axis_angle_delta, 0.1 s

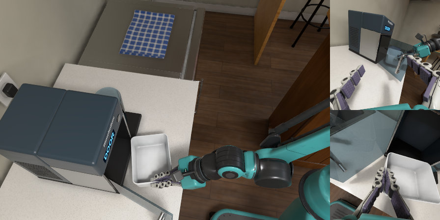R 550 -122 91, 73 15 -67, 29 -95 10, 2. L 551 88 147, 43 -90 -7, -80 -42 44, 116. Camera 475 65 855, 11 -50 -86, -98 -19 -2

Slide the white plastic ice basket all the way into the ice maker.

right position: 0.2 1.2 0.0; rotation: 0.73 -0.11 -0.67 0.9; gripper: 0.0
left position: 0.0 0.0 0.0; rotation: 0.19 -0.94 -0.29 0.1
